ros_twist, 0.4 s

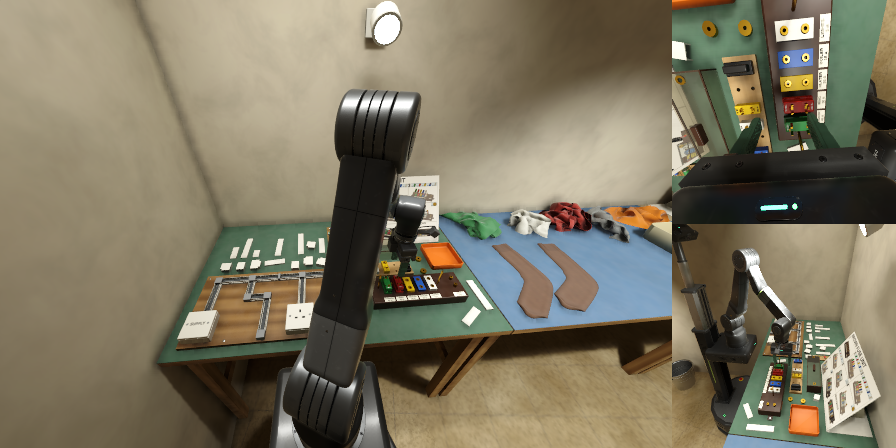R 428 -255 125, 0 0 -100, -100 -2 0, 66. Base. Camera -84 -7 704, 79 -6 -61, -7 -100 0

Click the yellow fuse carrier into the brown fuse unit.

twist: {linear: {x: 0.169, y: 0.020, z: -0.067}, angular: {x: 0.00, y: 0.00, z: 0.00}}
gripper: {position: 0.066}
cmd_vel: {linear: {x: 0.000, y: 0.000}, angular: {z: 0.000}}
